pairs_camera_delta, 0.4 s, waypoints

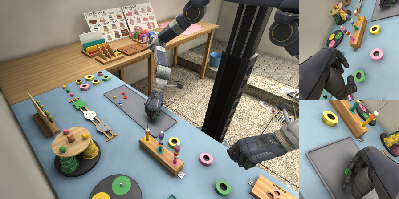R 34 97 913, -1 80 60, -35 56 -75, 6, tips 17 31 107, 18 60 109, 6 44 74, -10 40 66, -21 39 59. L 295 198 562, -3 78 62, 99 9 -7, 11, tips 18 -29 106, 17 -65 108, 7 -44 74, -10 -40 66, -22 -39 60. Base. Camera 1444, 0 -79 -62

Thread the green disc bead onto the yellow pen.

R: position x=+0 y=-8 z=-6 grip=-6 thumb thumb_x=+1 thumb_y=+3 thumb_z=-2 index index_x=+1 index_y=-4 index_z=-2 middle middle_x=+0 middle_y=+0 middle_z=-5 ring ring_x=+0 ring_y=+0 ring_z=-5 little little_x=+0 little_y=+0 little_z=-3 | L: position x=+0 y=+0 z=+0 grip=+1 thumb thumb_x=+0 thumb_y=+0 thumb_z=+0 index index_x=+1 index_y=+0 index_z=+0 middle middle_x=+0 middle_y=+0 middle_z=+0 ring ring_x=+0 ring_y=+0 ring_z=+0 little little_x=+0 little_y=+0 little_z=+0 | base forward=+0 left=+0 turn_left=+0.0
